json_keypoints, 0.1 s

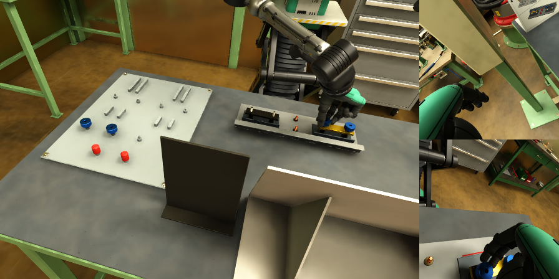R 505 7 42, 0 1 -100, -63 77 1, 21, tips 16 27 125, 24 64 125, 6 63 126, -10 41 66, -21 39 59. L 352 481 229, 0 0 -100, -100 0 0, 96, tips 15 12 123, 21 -106 124, 4 -106 125, -13 -107 122, -28 -104 102. Base. Camera 1056 -263 457, -72 -3 -69, -10 99 6
{"right": {"points": [504.9, 5.5, 161.7, 517.6, -9.1, 41.5, 491.6, 22.7, 42.0], "thumb": [15.8, 27.2, 124.5], "index": [23.6, 63.5, 125.3], "middle": [6.1, 63.1, 125.6], "ring": [-9.8, 40.6, 65.7], "little": [-21.3, 38.5, 59.2]}, "left": {"points": [352.4, 481.3, 349.0, 294.4, 481.1, 228.9, 410.4, 481.0, 229.0], "thumb": [15.0, 12.0, 123.1], "index": [21.1, -105.6, 124.2], "middle": [4.0, -106.2, 125.3], "ring": [-12.6, -106.9, 121.5], "little": [-28.1, -104.4, 102.2]}, "base": [0.0, 0.0, 0.000]}

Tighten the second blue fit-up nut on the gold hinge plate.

{"right": {"points": [504.9, 6.1, 161.9, 513.4, -2.4, 41.9, 496.2, 16.0, 42.0], "thumb": [15.8, 37.1, 122.0], "index": [23.1, 61.7, 124.2], "middle": [6.1, 60.1, 123.5], "ring": [-9.8, 40.6, 63.2], "little": [-20.9, 39.1, 57.1]}, "left": {"points": [351.9, 481.3, 349.1, 294.0, 481.0, 229.0, 410.0, 480.9, 229.1]}}
